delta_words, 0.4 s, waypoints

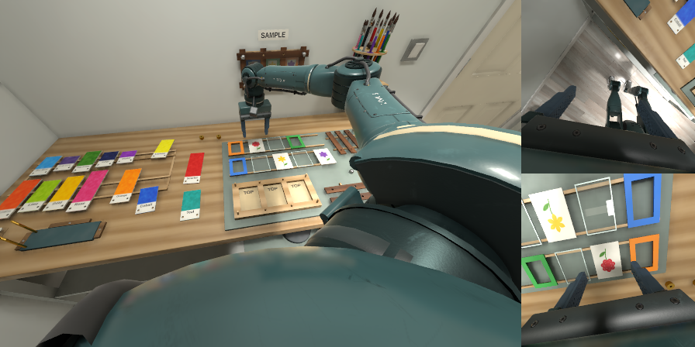R -21 405 588, 0 100 -1, -97 0 -22, 78. L -387 228 -9, 0 100 0, 77 0 64, 110. Base. Head -40 48. Camera 1357, 0 74 67, 100 0 0

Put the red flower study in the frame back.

R right 1 down 62 away 6 cw 3 L right 0 tipaway 0 B500500500 E501500
